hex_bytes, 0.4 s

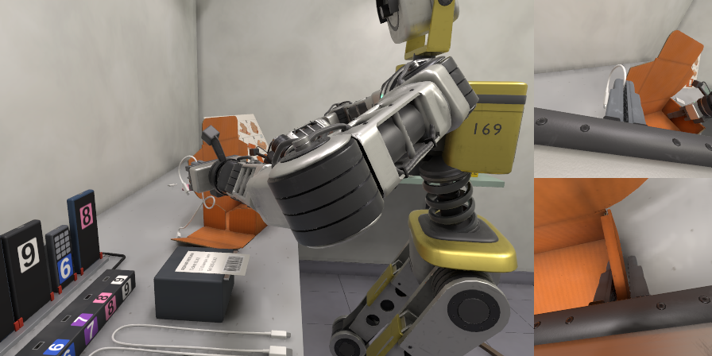R -33 330 1089, -43 87 23, 37 -7 93, 15. L -147 152 743, -56 4 83, 82 -14 56, 3. Base. Camera 354, 1 23 97, 100 -2 0

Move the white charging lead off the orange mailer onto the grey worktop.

800800800800800800DC79F36CDA80938703B48F66800800800
